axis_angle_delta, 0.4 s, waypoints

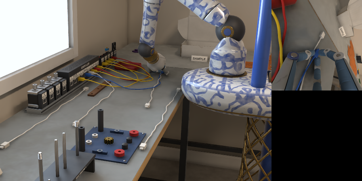R 384 -310 17, -14 -81 -57, -90 -13 41, 15, tips 0 -15 145, 12 7 145, -14 10 146. Base. Camera -3 1585 527, 25 -92 -31, -96 -27 2

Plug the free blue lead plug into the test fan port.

position: -0.1 0.0 0.4; rotation: 0.61 0.79 -0.04 0.4; gripper: 0.0; thumb: 0.0 0.6 -0.2; index: -0.8 -0.5 -0.4; middle: 1.0 -0.9 -0.5
base: 0.0 0.0 0.0
